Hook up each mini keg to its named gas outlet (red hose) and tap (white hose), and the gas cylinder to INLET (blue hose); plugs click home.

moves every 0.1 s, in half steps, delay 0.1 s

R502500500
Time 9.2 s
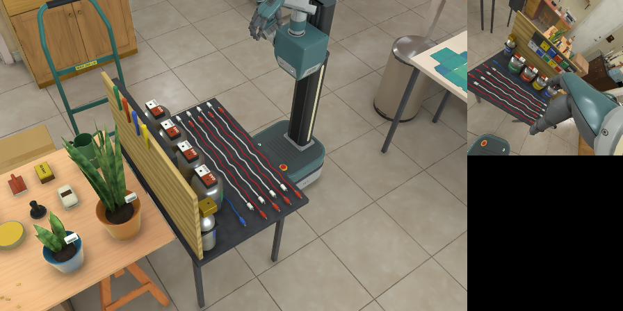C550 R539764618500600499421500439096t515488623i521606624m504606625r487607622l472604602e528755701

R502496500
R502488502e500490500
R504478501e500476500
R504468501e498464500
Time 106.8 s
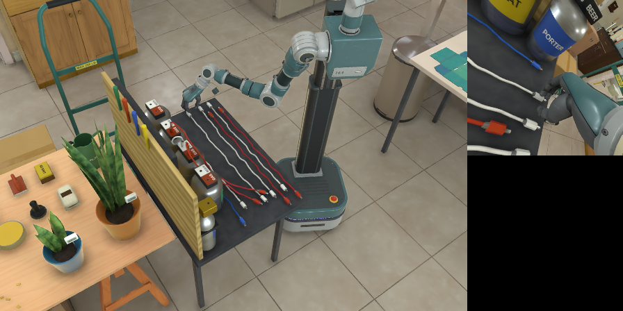C550 R454903655496600508411500454021t515529624i523565625m506565625r490540566l479539559e550859632

R474528476500486502500
R479534481500488500500
R495530493500496500500
R504518497
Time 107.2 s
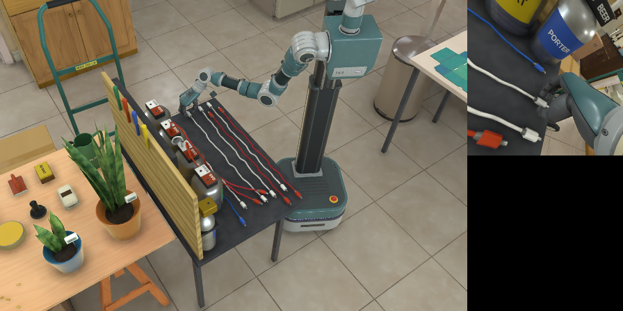C550 R450909652496600507414500448021t515529624i523565625m506565625r490540566l479539559e547858633

hold
hold
R506508499t500501500i501498500m500498500
R506512499t500504500i501496500m500495500
hold
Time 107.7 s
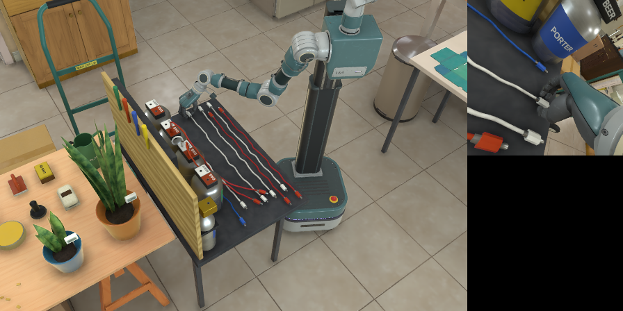C550 R449910652494600507414499449020t515529624i524565625m506564625r490540566l479539559e547858633

Ri500496500m500495500
Rt500498500i500496500m499500500
Ri500495500m500501500
Ri500495500
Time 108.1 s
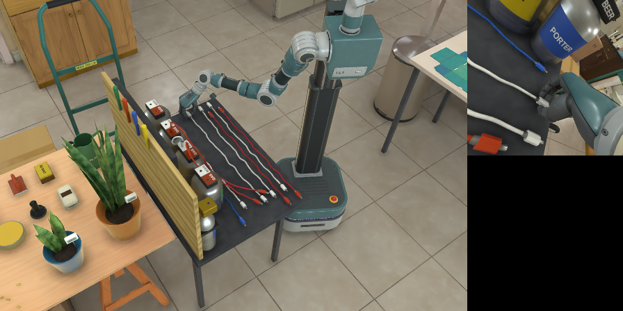C550 R449910652494600507414498449017t515530624i524562625m506561625r490540566l479539559e546858633

Ri500494500
Ri500493500
Ri499493499
Ri499491499
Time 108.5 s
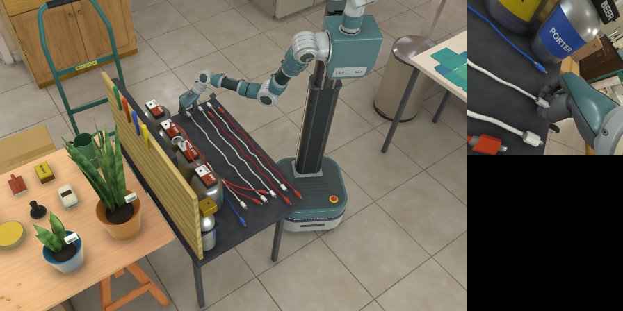C550 R449910652494600507414498449017t515529624i524559626m507562626r490540566l479539559e546858633

Rt501507499i499493498m500496499r500500499
Rt502520494i497488495m499490496r500500497l500501498
Rt504531488i496484492m499486493l501500497
R510512500i496483492r500500497l501501497
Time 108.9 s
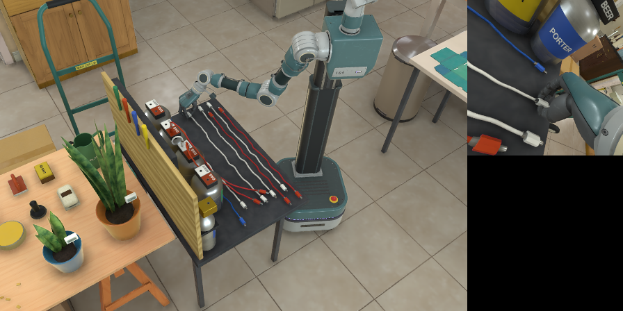C550 R449910652494600507414498449012t514531624i524557627m506559625r490540565l479539559e546858633

R507504503t504526490i497483493m499489495r500500497l501501498
R505496503t503524491i497484494m499490496r500500497l500500498
R504486501t503523492r500500497l500500498
R504478499t503522492i496486494m500491496r500500497l500500498
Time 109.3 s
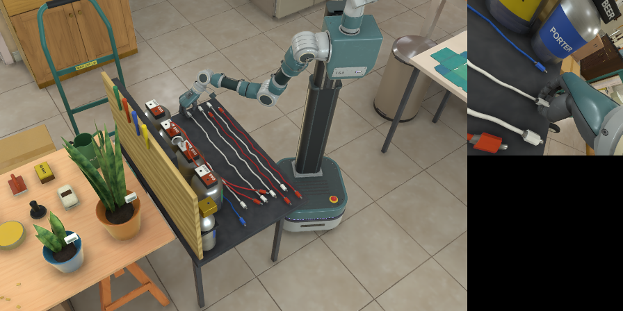C550 R449910652495600507414500448011t514532624i525556626m506558624r490540561l479540555e547858633

Rl500501498
R502492498r500501497l500501498
Rt503521493i497487495l500501498
hold
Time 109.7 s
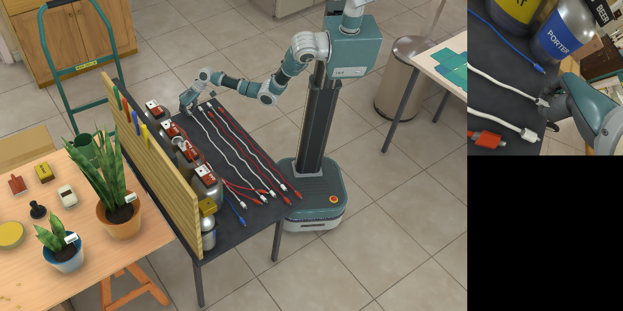C550 R450907652495600507414500449011t514531624i524556626m506558624r490541558l478541552e547858633

R502498500m499492497r499501499l500501499
R502492500496502503500
R502472500487510506500r500502499e498502488
R501454496477518512500
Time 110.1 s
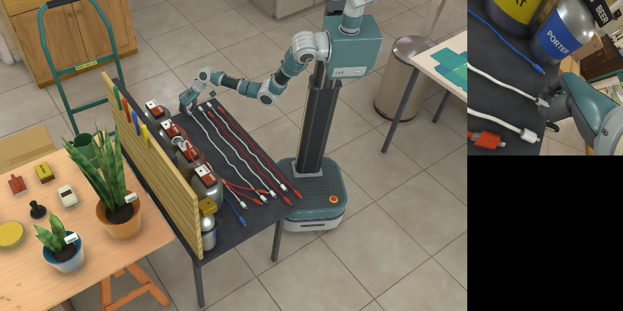C550 R450906652494600506414498450011t514531624i524556626m506558625r490542556l478542551e547858633

R499450492472520516500
R500456490470520519500
R498460486473518522500
R498462484475518524500
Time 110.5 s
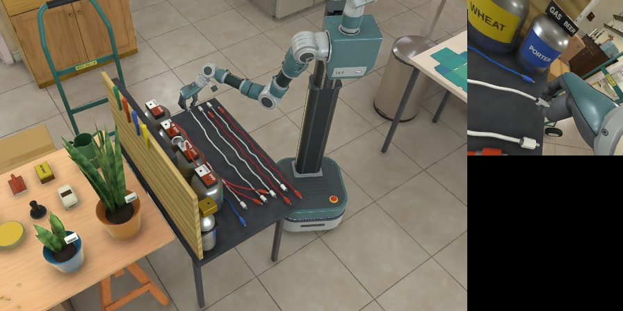C550 R449897650484598490409481463011t514531624i524556626m506558625r490543556l478542551e549859629

R500464484475518524500
R500464484475520524500
R499462482475520524500
R499460482477522524500
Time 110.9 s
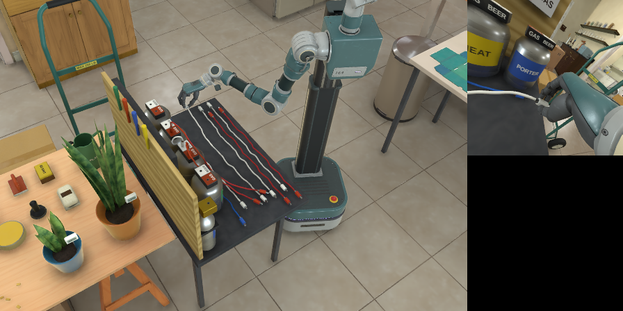C550 R447889646463589475411458483011t514531624i524556626m506558625r490543556l478542551e553862618

R499460482477522524500
R501460482477524524500
R501458482479524523500
R503458479479526521500
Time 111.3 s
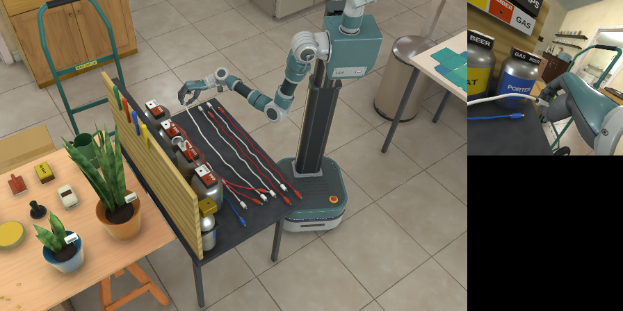C550 R447881643446578469417444502011t514531624i524556626m506558625r490543556l478542551e555862609

R503460479479526521500
R504462475479528519500
R506462473478528517500
R508462471478528515500
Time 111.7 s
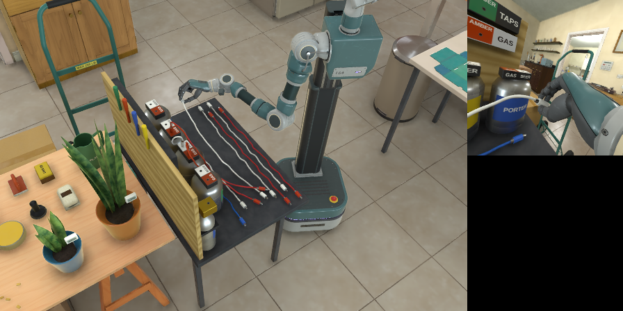C550 R446871638428563471431434530011t513531624i523556626m506558625r490543556l478542551e558860590

R509464468478528515500e501466411
R513464466478530514500
R515466463475530510500
R516470459473526508500
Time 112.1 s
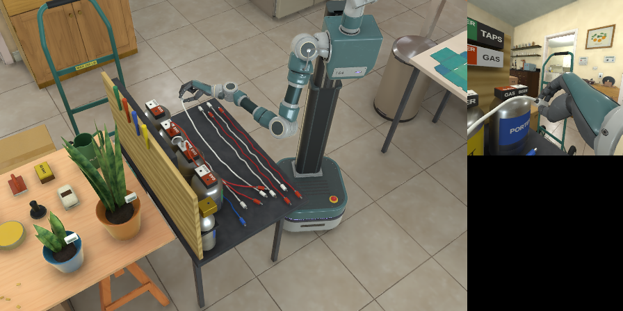C550 R448863631417551479446435553011t513531624i523556626m506558625r490543556l478542551e559851571

R518474459471524506500t505521492i498488495m500492496
R522476458468522505500e502434419
R524478456466520503500
R524480458464516501500
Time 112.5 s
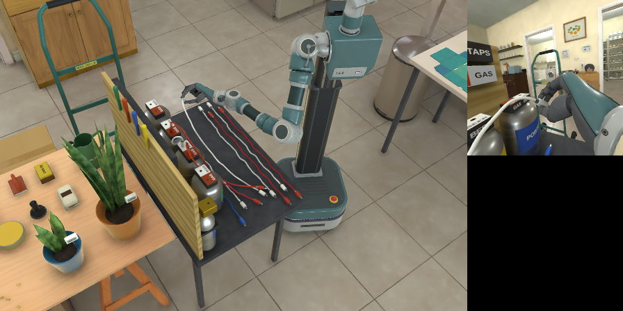C550 R452858622411543483460447575011t513531624i524555626m506558625r490543556l478542551e561838554

R522482460462510502500
R523484466462506502500
R522486470460502502500
R522488472460500502500
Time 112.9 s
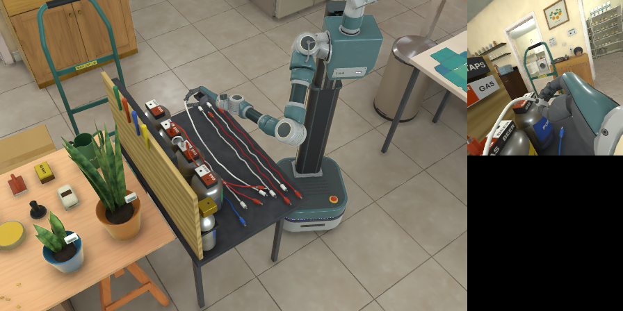C550 R456855614410538480466466588011t513531624i524555626m506558625r490543556l478542551e561827545

R520490475460498504500
R518492475462496506500
R513492476463496510500
R506494473463496510500
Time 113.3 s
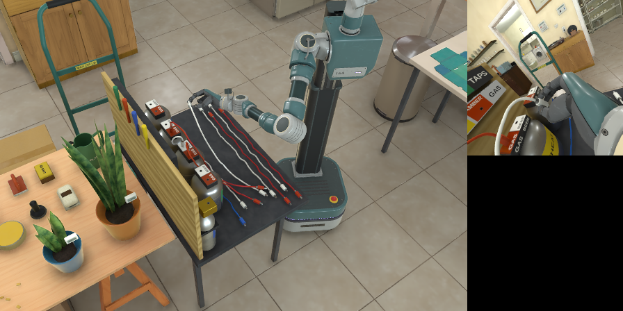C550 R460852607409527468465494594011t513531624i524555626m506558625r490543556l478542551e558814538

R494498460465500511500t506522493i497489496
R487500455471504508500
R492500471
hold
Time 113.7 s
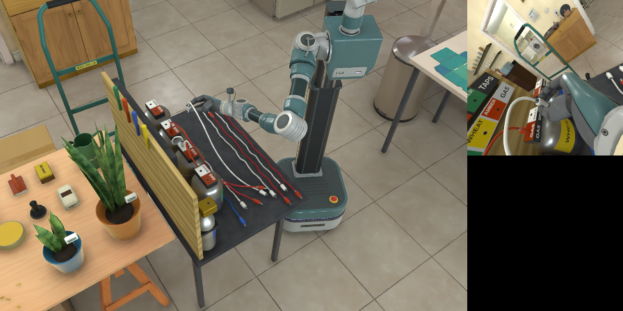C550 R459852600408514464466511593011t514531624i524556626m506558625r490543556l478542551e559810537

R501498504500500500500
hold
hold
hold
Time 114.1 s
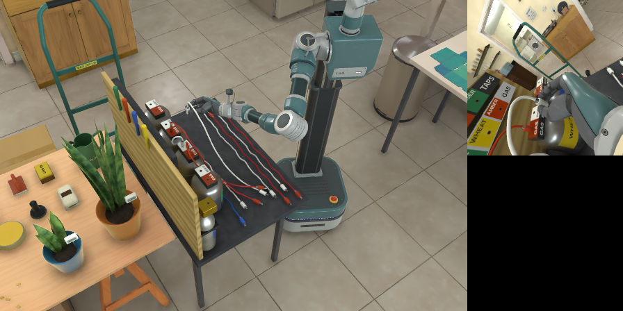C550 R458851598407513464466513593011t514531624i524556626m506558625r490543556l478542551e558809536

R503500504
R503500506
hold
hold
hold
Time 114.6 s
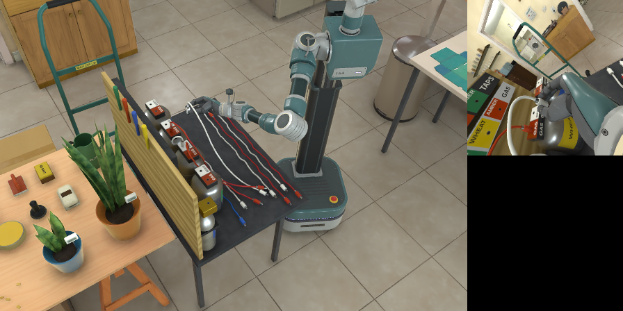C550 R458852599407513464466513593011t514531624i524556626m506558625r490543556l478542551e558809536

R468500489e478494503
R434502476500500498500e461492508
R419504470e455496511
R423504471500500498500e461502512
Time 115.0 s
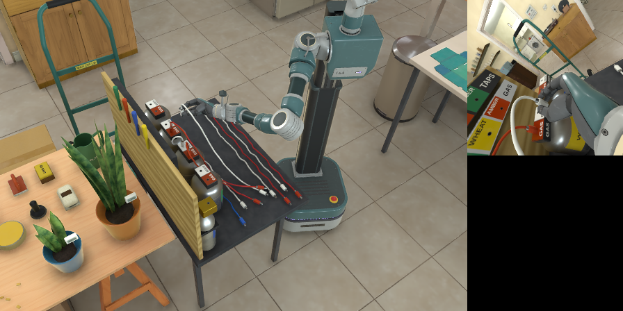C550 R447852595408514464466513593011t514531624i524556626m506558625r490543556l478542551e552808538

R436506475500500498500e468508513
R448508480e474512514
R464514487e482518515
R479516493
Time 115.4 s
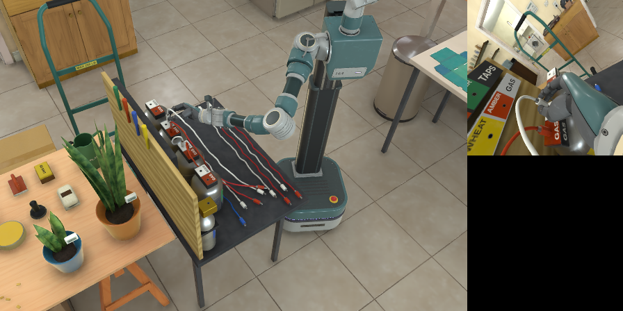C550 R435855590408514464466513593011t514532624i524557626m506558625r490543556l478542551e547811540

R492510499
hold
hold
hold
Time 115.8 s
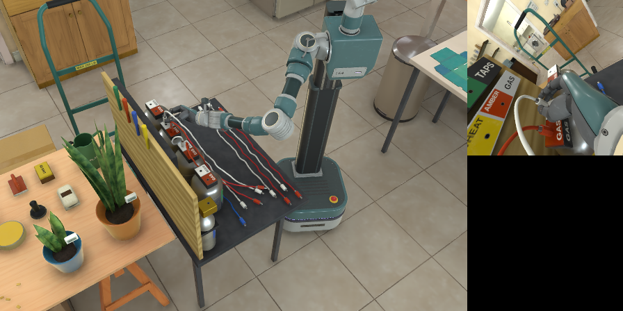C550 R434856589408515464466513593011t514532624i524557626m506558625r490543556l478542551e547812541

hold
hold
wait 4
R502504500501500496500
R502512500505500493500
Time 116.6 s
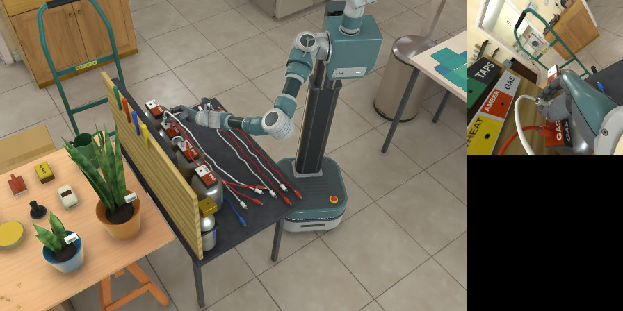C550 R434856589408515465466513593011t514532624i524557626m506558625r490543556l478542551e547812541

R502514500
R502512498502500498500
R502510498
R503508495
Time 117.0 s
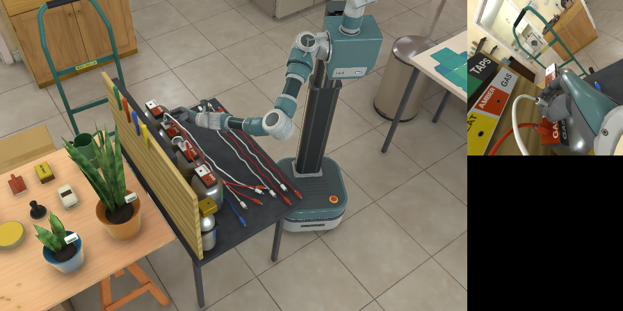C550 R434859589408518465467512594011t515532624i524557626m507558625r490543556l478542551e548814542

R502506500
R500504502
Rt502521493i497487495
R500500500
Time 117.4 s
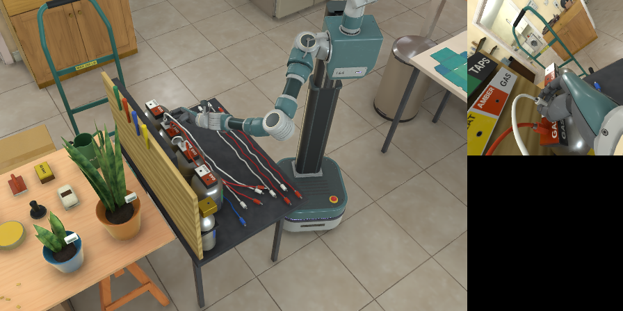C550 R434860589408518465467512594011t516532624i524557626m507558624r490543556l478542551e548814542

hold
hold
hold
R502510498507500503500t503529487i496483493m499488495
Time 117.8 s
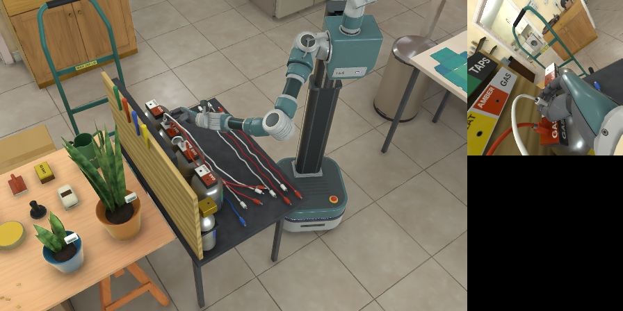C550 R434859589408519465467512594011t516532624i524557626m507558624r490543556l478542551e548814542

R502518498513500506500t503532486i496482492m499487494e532562521
R503520495513500504500t503532485i496481492e530558522
R504518497508500501500e521540517
R502518500504500499500i498480491e510526513
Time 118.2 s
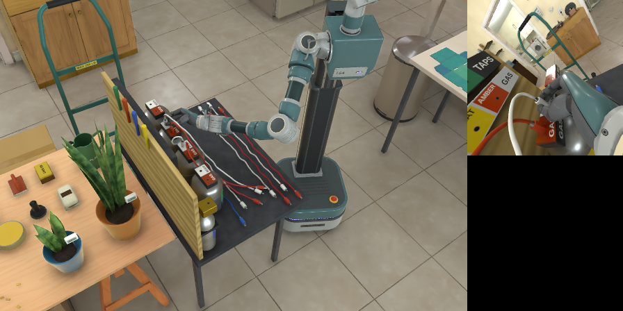C550 R434861589407517467467504594010t516533624i520558626m507558624r490543556l478542551e552822544

R498518502t501531486i500479491
R496518503502500498500t502530486m498487493
hold
R496520501501500496500
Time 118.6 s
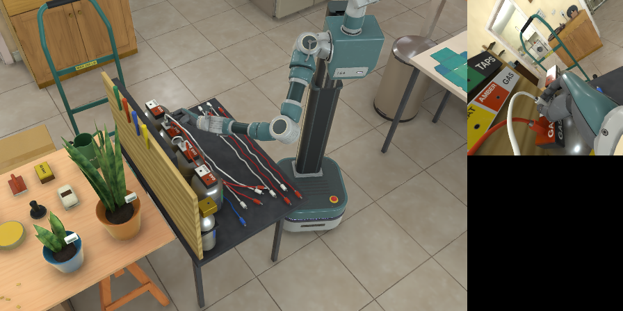C550 R434861589407516467466501594010t517532624i518557626m507557624r490543556l478542551e554826546

R496520499
R498512498493500493500
R496504503487500492500
R496504503489502492500
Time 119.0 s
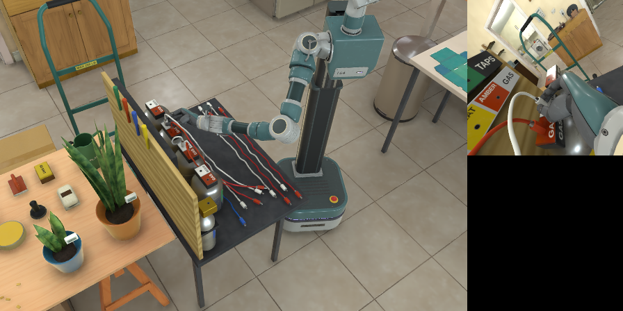C550 R434860589408517466466505594010t516532624i518557626m506557624r490543556l478542551e552822544

R498504502
R498504502498500498500
hold
hold
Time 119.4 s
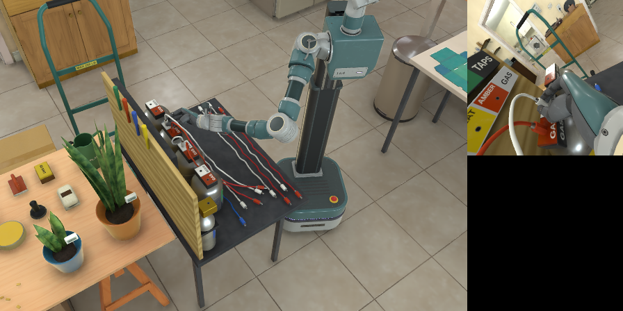C550 R435860589408518465466507594010t515531624i518556626m506556623r490543556l478542551e551820543

hold
R496506503
hold
hold
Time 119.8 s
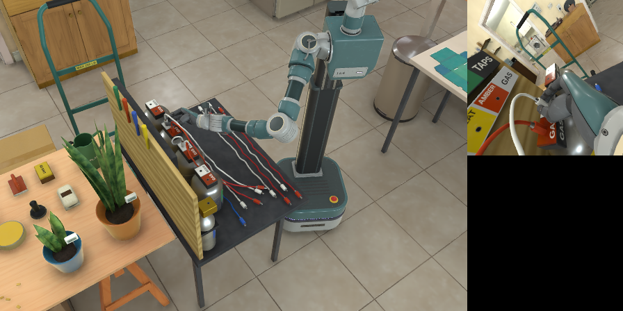C550 R435860589408518465466508594010t516531624i518556626m506556623r490543556l478542551e551820543

Rt504532486i502482492m499489495
hold
hold
hold
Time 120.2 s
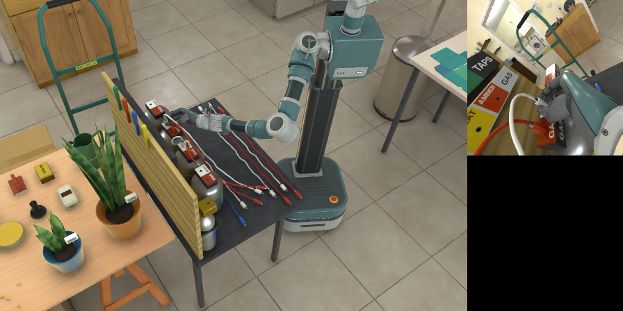C550 R434860589408518465466508594010t516530624i525555626m506555623r490543556l478542551e551820543

hold
Rt504534486i494482492m500491496
Rt502521493i496489496m500494498
R500506502t500503499i502497499m500499499
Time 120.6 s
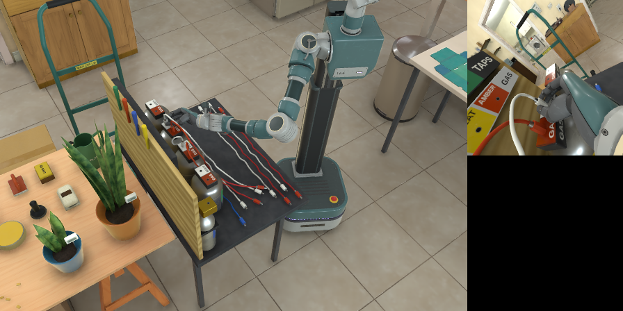C550 R434860589408518465466508594010t517530624i519556626m507555623r490543556l478542551e551820543

R502502502t499499500i506500500m499501500
R502500502t499499500i502501500m499502500
R500494502504502499500t500501499i501503500m500503501
R502488502514502500500t500500499i501504500m500505501
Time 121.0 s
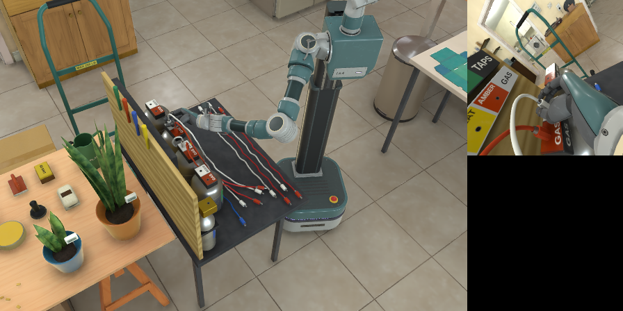C550 R434860588408519466466508594015t516526625i525556626m506555622r490543556l478542551e551819543

R502482500524500500500t500499500i500508500m500508502r500498502l500499502
R504478497530500499500t499500500i499508500m500507502r500499504l500499503
R504478497530500499500t499501500r500497506l501498506
R502480498530500499500r500499506l500499504
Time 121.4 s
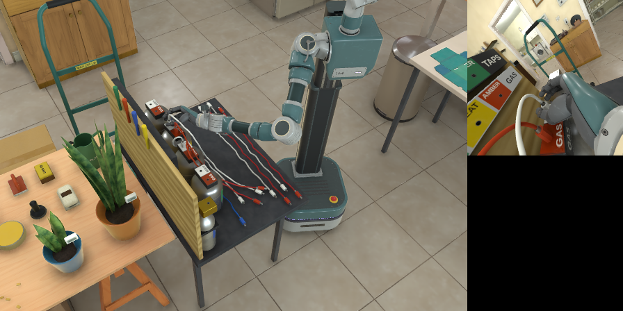C550 R434857588408525470467491594024t516525624i524564626m506564625r490541559l478541553e557825545

R500482498530498499500t500503500l500500503
R501484496530498499500r500501503l500500502e537582567
R504484497524500500500r500500502e528568563
R504490499514500500500t500501500r500500502
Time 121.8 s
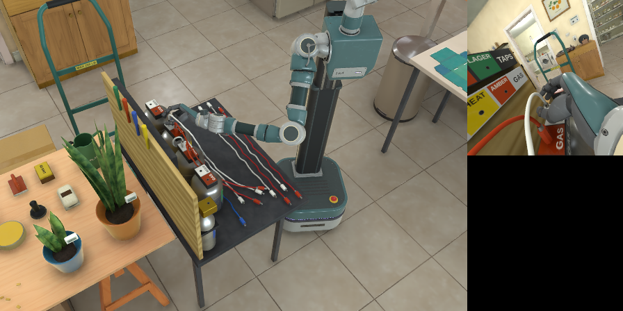C550 R434854587408532476466469589022t515528624i524566626m506564625r490541565l478540558e566843557

Rl501500501
Rm500501500
hold
Rl500499501
R503496504
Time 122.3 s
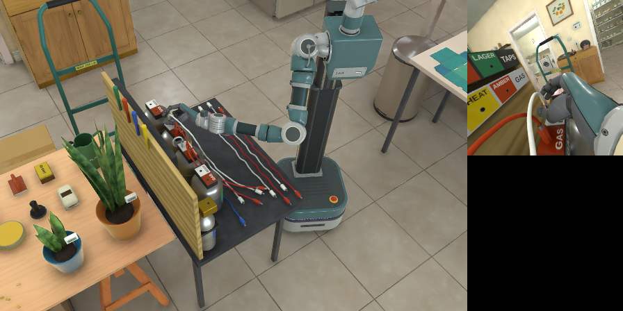C550 R434853587408533477466467588022t515528624i524566626m506565625r490541566l479540559e567843558

hold
R501496504
hold
hold
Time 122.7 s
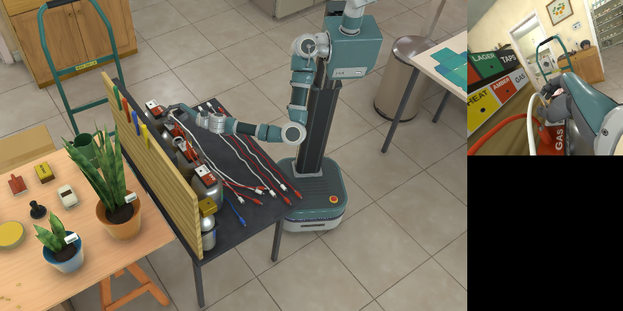C550 R434853587408532477466467588022t515528624i524566626m506565625r490540566l479539560e566842557

R503498504
Rt500501500i500498500m500499500
R502498502t500504500i500494500m500496500
R502498498m500496500
Rt499504500i500494500m500495500
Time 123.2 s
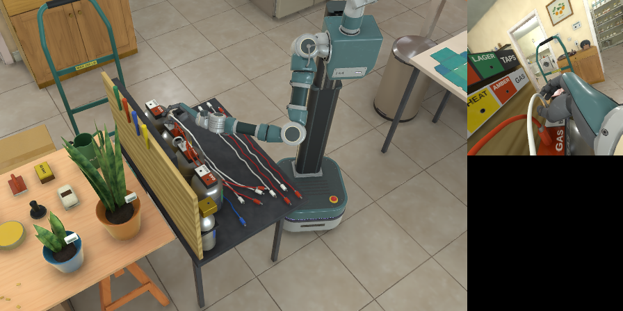C550 R434853587408533477466467588017t516530624i524562626m506563625r490540566l479539560e566842557

Rt499503500i500494500m500495500
Rt500503500i500494500m500495500
Rt500504500i500493499m500495500
Rt500504500m500495500
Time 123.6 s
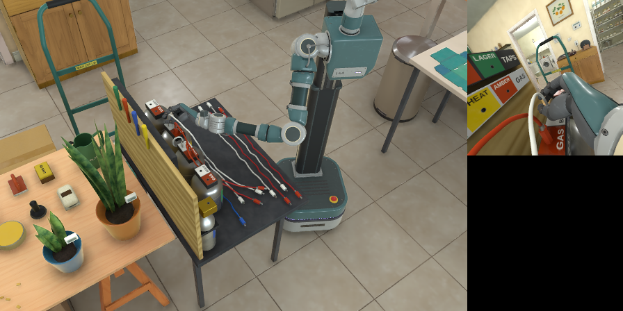C550 R434853587408533477466467588005t515535624i524554626m506556625r490540566l479539560e566843557

R502500502t500504500m500495500
R501502504t500504500m500496500
R501504506t500504500
R501504506t500501500m500499500
